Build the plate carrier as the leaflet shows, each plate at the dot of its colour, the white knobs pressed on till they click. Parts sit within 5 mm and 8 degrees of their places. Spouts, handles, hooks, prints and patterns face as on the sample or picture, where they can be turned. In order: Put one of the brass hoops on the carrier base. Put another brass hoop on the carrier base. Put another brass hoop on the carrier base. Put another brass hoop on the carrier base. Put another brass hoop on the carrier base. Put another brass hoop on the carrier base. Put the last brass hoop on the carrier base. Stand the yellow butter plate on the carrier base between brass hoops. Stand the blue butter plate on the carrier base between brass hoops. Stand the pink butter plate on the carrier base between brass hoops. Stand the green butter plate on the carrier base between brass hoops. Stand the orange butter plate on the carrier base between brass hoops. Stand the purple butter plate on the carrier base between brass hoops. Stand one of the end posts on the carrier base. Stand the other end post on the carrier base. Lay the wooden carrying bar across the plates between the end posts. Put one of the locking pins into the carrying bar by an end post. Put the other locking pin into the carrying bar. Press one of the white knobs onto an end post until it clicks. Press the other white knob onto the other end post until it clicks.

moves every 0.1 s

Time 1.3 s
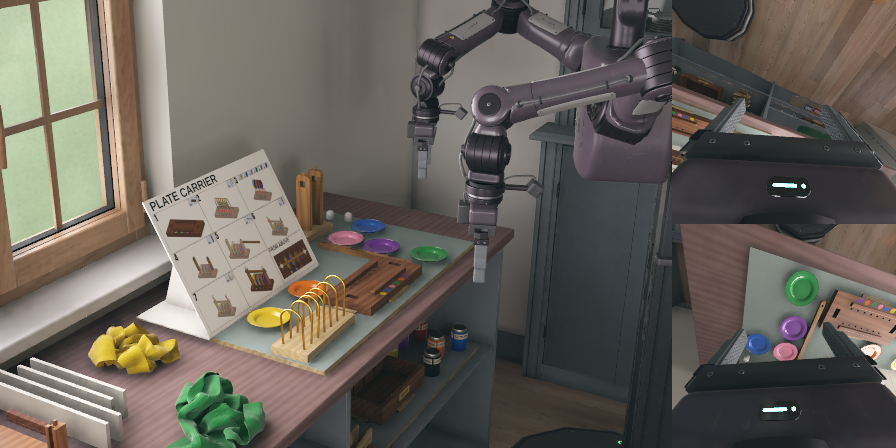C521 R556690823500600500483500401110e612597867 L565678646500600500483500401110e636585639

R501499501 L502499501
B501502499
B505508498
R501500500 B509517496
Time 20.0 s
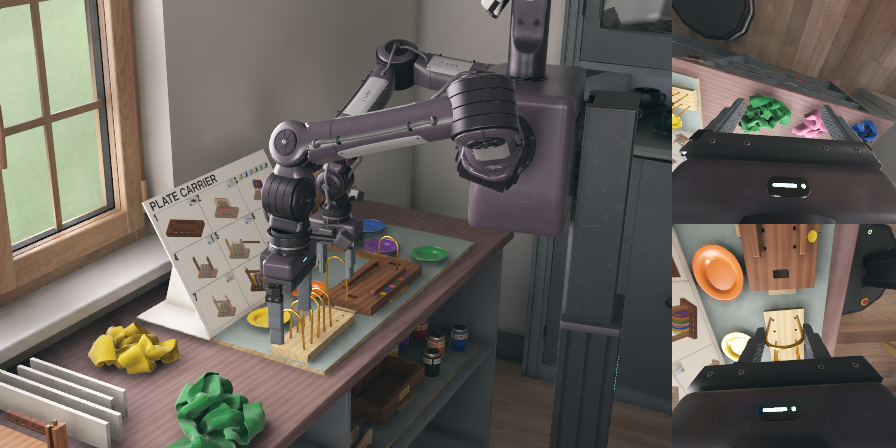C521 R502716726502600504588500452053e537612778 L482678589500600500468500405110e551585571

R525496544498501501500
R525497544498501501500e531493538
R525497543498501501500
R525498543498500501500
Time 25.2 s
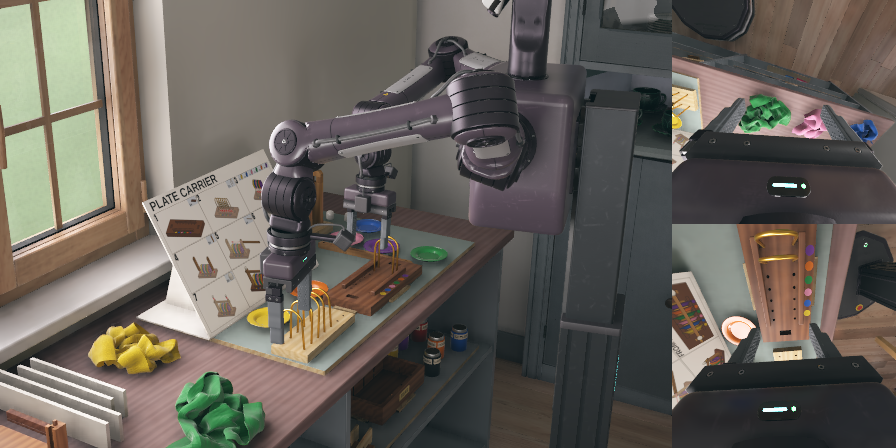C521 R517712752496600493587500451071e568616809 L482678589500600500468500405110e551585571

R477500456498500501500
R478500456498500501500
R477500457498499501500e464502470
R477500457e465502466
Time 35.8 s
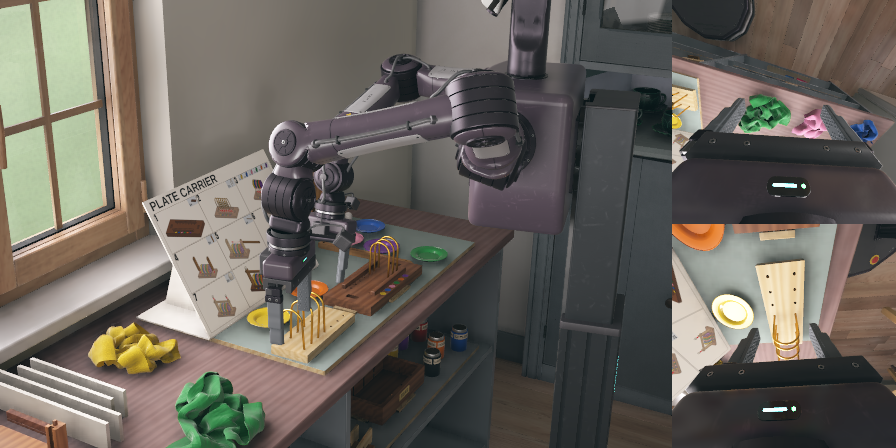C521 R492713708489598481588500452071e539621783 L482678589500600500468500405110e551585571

R484503469501499500500e480501464
R489503478501500500500
R495502489
R500500498500500500500
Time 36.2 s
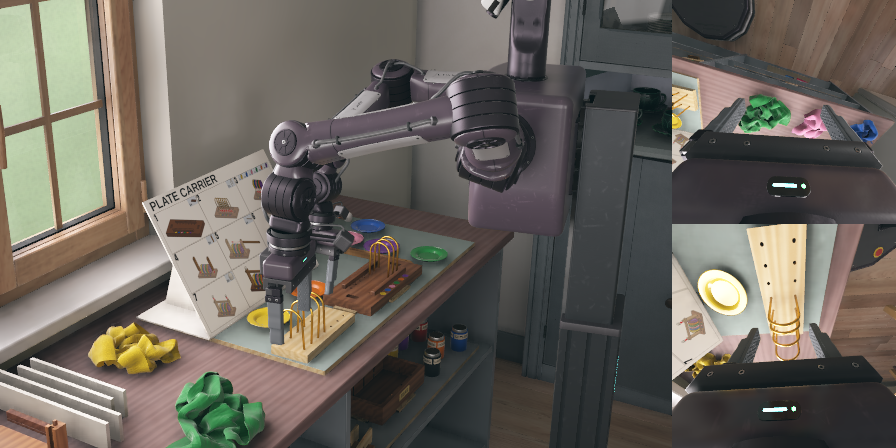C521 R487715700490598483588500452071e533622771 L482678589500600500468500405110e551585571

hold
hold
hold
hold
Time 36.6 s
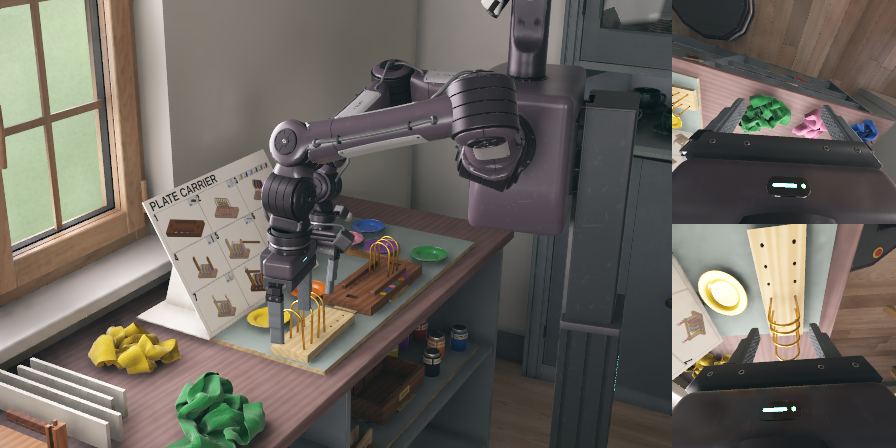C521 R487715700490598482588500452071e533622771 L482678589500600500468500405110e551585571

hold
hold
hold
R501505501
R501512501
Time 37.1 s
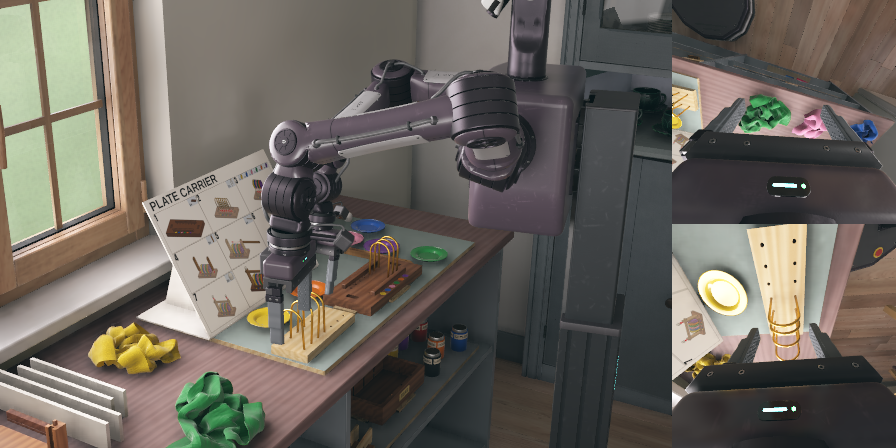C521 R487715700490598483588500452071e533622771 L482678589500600500468500405110e551585571

R502519501
R502523502500499500500
R502521502
R502516501
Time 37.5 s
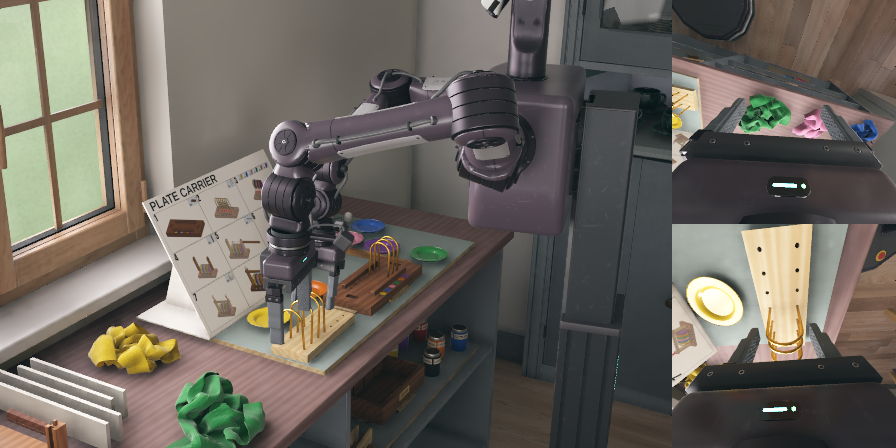C521 R487725701491598483588500453071e533628770 L482678589500600500468500405110e551585571

R502508501
hold
R501499501
R501499500500500500473
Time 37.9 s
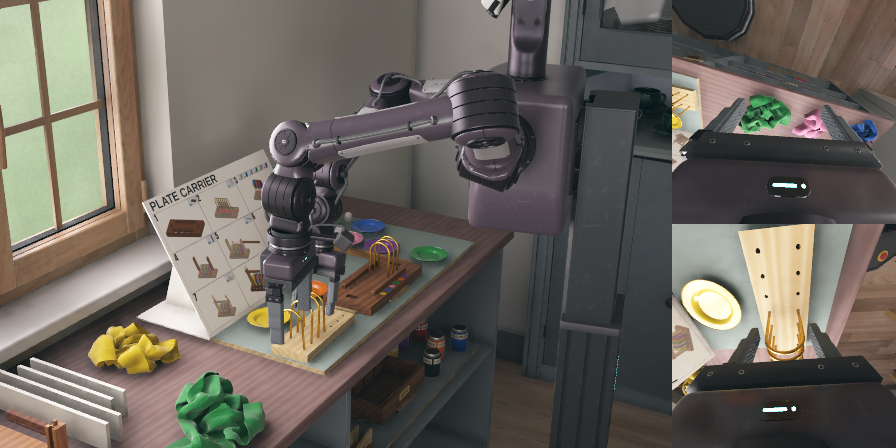C521 R488727701491598483588500453071e533629769 L482678589500600500468500405110e551585571

hold
hold
R501499501
hold
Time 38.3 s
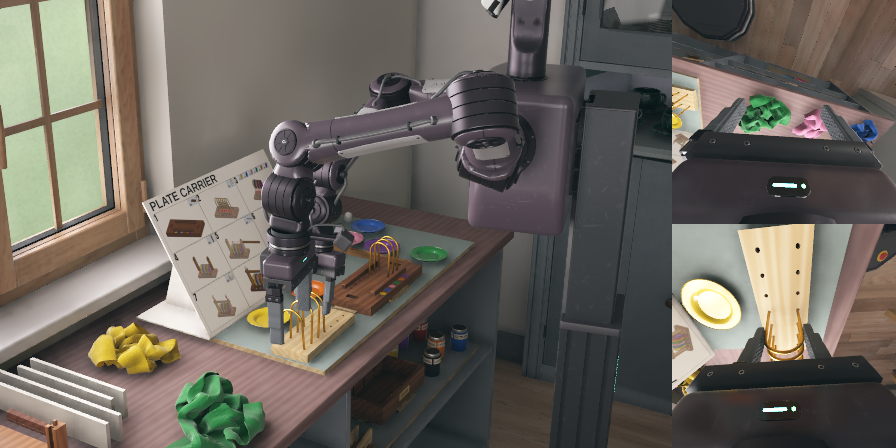C521 R488727701491598483588500453053e532629769 L482678589500600500468500405110e551585571

hold
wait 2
R501494501
R501489500
R501484501
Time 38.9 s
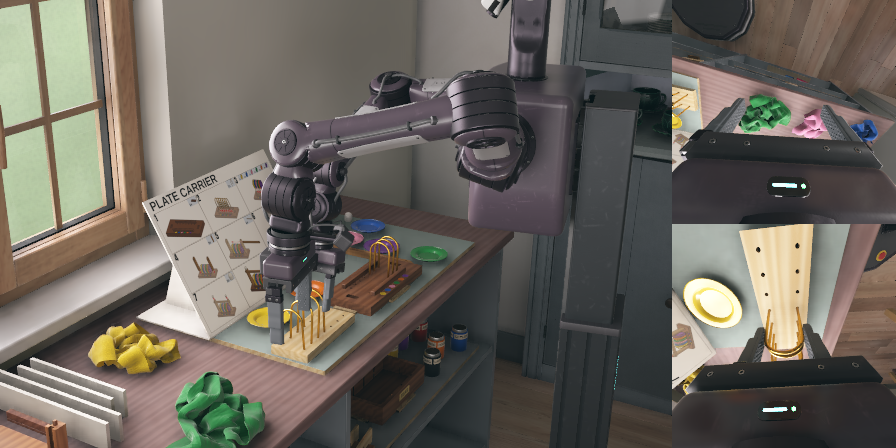C521 R487725701491598483588500453053e533628770 L482678589500600500468500405110e551585571

R503481503e500488503
R507482510500501501500e504488511
R512485520499501501500e509491522
R518490531498500501500e517493533
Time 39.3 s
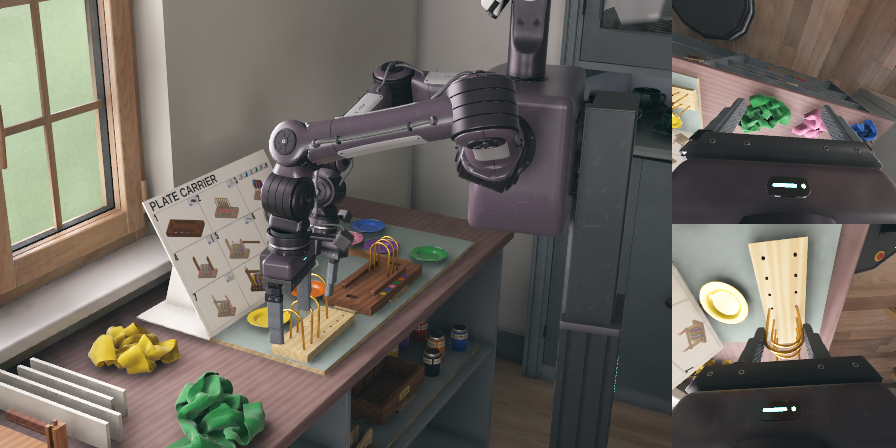C521 R490717705489598482588501452053e535623776 L482678589500600500468500405110e551585571

R523495540498500501500e523495540
R525497543498501501500
R526498544497501501500
R525497544
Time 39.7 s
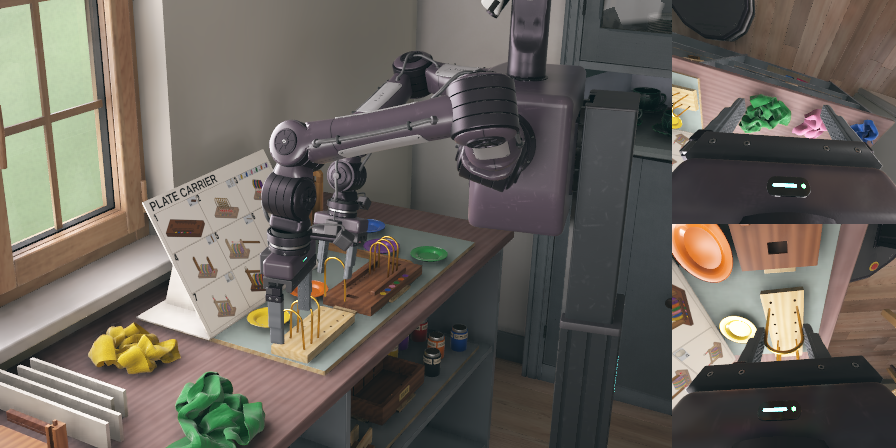C521 R500716723487597479587501451053e549621795 L482678589500600500468500405110e551585571

R525497545498500501500
R526497545498501501500e545496532
R526498545497501501500e548495528
R525499544497501501500
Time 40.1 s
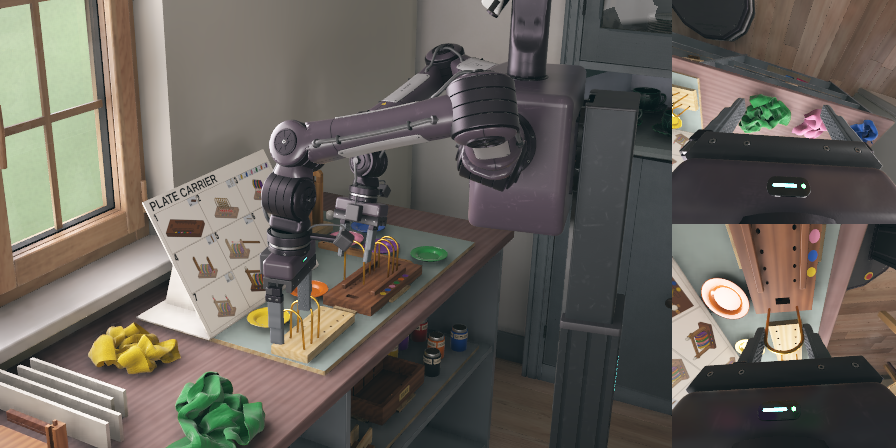C521 R511715743485596476587501450053e570620810 L482678589500600500468500405110e551585571

R525500544498501501500
R522503539498500501500
R518508532498500501500
R512512522
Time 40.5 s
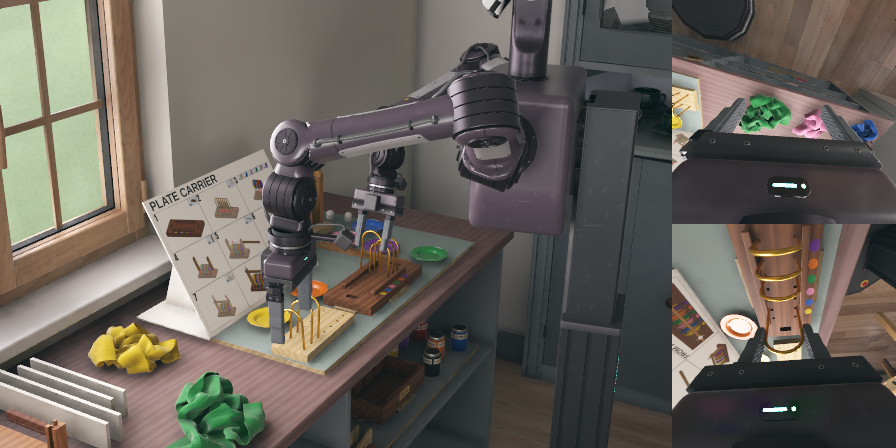C521 R521716760483595472586500450053e590621816 L482678589500600500468500405110e551585571

R508513512
R504512505
R501509502
hold
